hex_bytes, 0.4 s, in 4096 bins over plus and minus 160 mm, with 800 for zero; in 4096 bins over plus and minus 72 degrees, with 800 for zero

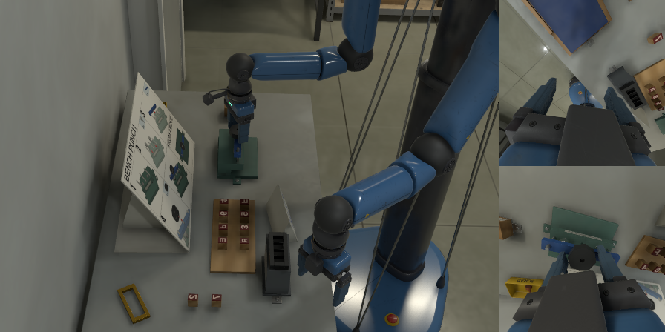R 16 1321 1515, 0 100 0, 43 0 -90, 59. L 200 1232 919, 0 100 0, -66 0 75, 94. Base. Camera 1430, 3 69 72, 100 -4 0

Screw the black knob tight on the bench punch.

7FE8017F88008006B9606800800800800800800000800800800
